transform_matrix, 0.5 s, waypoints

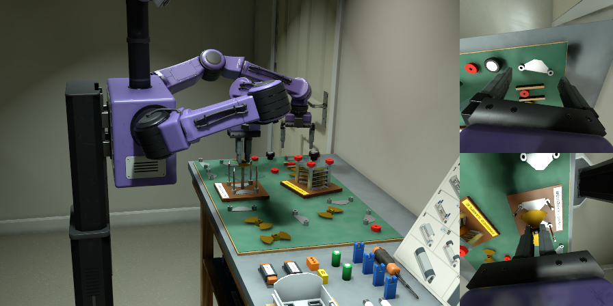R 363 10 128, 0 0 -100, -100 2 0, 15. L 649 296 71, 0 0 -100, 95 -31 0, 94. Base. Camera -81 -1603 673, 23 93 -30, 97 -24 2
right matrix: -0.024 -1.000 -0.002 0.363 -1.000 0.024 -0.002 0.010 0.002 0.002 -1.000 0.128; gripper: 0.015
left matrix: 0.311 0.950 -0.002 0.649 0.950 -0.311 0.001 0.296 0.000 -0.002 -1.000 0.071; gripper: 0.094
base: 0.000 0.000 0.000

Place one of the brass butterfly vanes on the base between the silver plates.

right matrix: -0.024 -1.000 -0.002 0.363 -1.000 0.024 -0.002 0.010 0.002 0.002 -1.000 0.058; gripper: 0.007
left matrix: 0.311 0.950 -0.003 0.649 0.950 -0.311 0.001 0.296 0.000 -0.003 -1.000 0.071
